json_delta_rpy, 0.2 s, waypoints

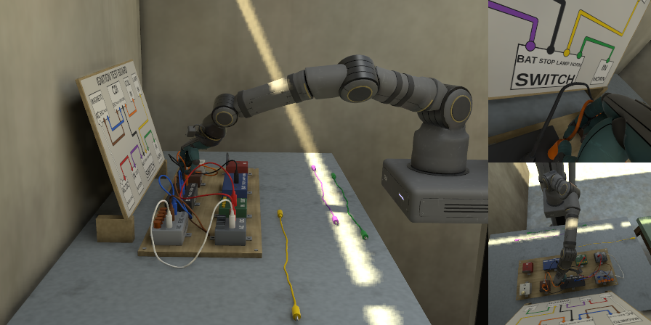R 697 -18 73, 21 12 -97, 54 -84 1, 0, tips 15 30 91, 16 45 92, 6 37 54. Base. Camera 536 1353 470, 1 -97 -26, -100 -1 1

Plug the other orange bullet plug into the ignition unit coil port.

{"arm": {"position": {"x": -1.5, "y": -1.3, "z": 0.9}, "rotation": {"roll": 0.0, "pitch": 0.1, "yaw": 0.0}, "grip": 0.11, "thumb": {"thumb_x": -1.0, "thumb_y": -7.4, "thumb_z": 0.4}, "index": {"index_x": -2.1, "index_y": 11.7, "index_z": -0.6}, "middle": {"middle_x": 0.0, "middle_y": -1.5, "middle_z": 7.1}}}
